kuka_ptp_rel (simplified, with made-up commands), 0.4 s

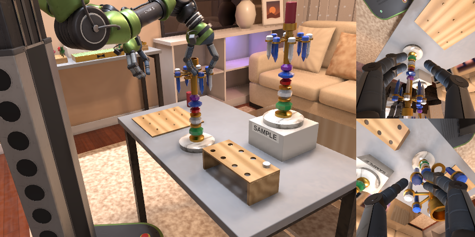R joints -49 8 95 -36 -84 -118, 436 85 301, 1 0 -100, -96 27 -1, 27, tips 0 -23 146, 12 22 147, -12 21 147. L joints -22 -54 130 -45 -63 -69, 220 239 269, 31 -14 -94, 42 91 0, 31, tips 0 25 145, 12 -24 147, -12 -24 147. Torso joints 827. Base. Camera 379 -888 538, -3 92 -39, 100 1 -7

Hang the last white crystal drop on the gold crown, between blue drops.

R: PTP_REL {A1 4.26, A2 -3.14, A3 8.11, A4 1.87, A5 -1.52, A6 -6.67}
R: GRIP(31.0)
R: SET_thumb({thumb_x 0.0, thumb_y -1.9, thumb_z 0.0})
R: SET_index({index_x 0.0, index_y 1.9, index_z 0.0})
R: SET_middle({middle_x 0.0, middle_y 1.9, middle_z 0.1})
L: PTP_REL {A1 -0.52, A2 0.02, A3 0.03, A4 -0.06, A5 -0.40, A6 0.36}
L: GRIP(30.7)
